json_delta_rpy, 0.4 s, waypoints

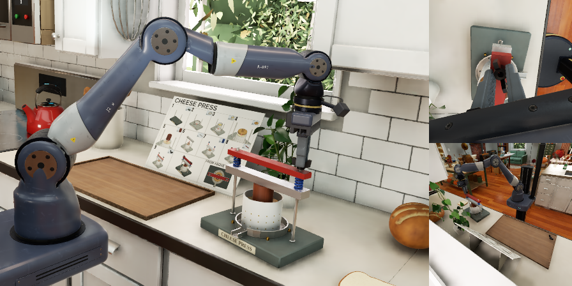R 476 -409 244, 0 -1 -100, -97 -25 1, 18. Base. Camera -503 -894 539, 77 59 -24, 62 -78 7

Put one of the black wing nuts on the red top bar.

{"arm": {"position": {"x": 0.5, "y": 0.3, "z": -0.3}, "grip": 0.63}, "base": {"forward": 0.0, "left": 0.2, "turn_left": 0.0}}
